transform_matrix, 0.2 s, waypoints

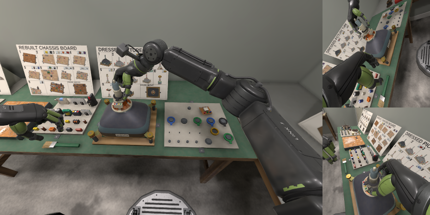R 471 185 206, -38 34 -86, 69 73 -2, 36, tips 16 11 125, 15 82 126, 6 44 71, -10 41 62, -22 40 57. L 305 390 169, 1 1 -100, -70 71 0, 41, tips 15 -19 124, 24 -75 125, 7 -75 125, -10 -40 66, -22 -40 59. Base. Head 2 47. Camera 101 6 526, 68 2 -73, 3 -100 0
right matrix: -0.619 0.688 -0.378 0.471 0.600 0.725 0.338 0.185 0.507 -0.018 -0.862 0.206; gripper: 0.036; thumb: 0.016 0.011 0.125; index: 0.015 0.082 0.126; middle: 0.006 0.044 0.071; ring: -0.010 0.041 0.062; little: -0.022 0.040 0.057
left matrix: -0.713 -0.701 0.008 0.305 -0.701 0.713 0.007 0.390 -0.011 -0.001 -1.000 0.169; gripper: 0.041; thumb: 0.015 -0.019 0.124; index: 0.024 -0.075 0.125; middle: 0.007 -0.075 0.125; ring: -0.010 -0.040 0.066; little: -0.022 -0.040 0.059
base: 0.000 0.000 0.000
head: 0.031 0.821

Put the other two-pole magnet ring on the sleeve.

right matrix: -0.619 0.689 -0.378 0.485 0.600 0.725 0.339 0.169 0.507 -0.017 -0.862 0.216; gripper: 0.038; thumb: 0.016 0.010 0.125; index: 0.015 0.083 0.126; middle: 0.006 0.044 0.073; ring: -0.010 0.041 0.064; little: -0.021 0.040 0.058
left matrix: -0.724 -0.690 0.005 0.305 -0.690 0.724 0.006 0.390 -0.008 0.001 -1.000 0.169; ring: -0.010 -0.041 0.065
head: 0.023 0.821
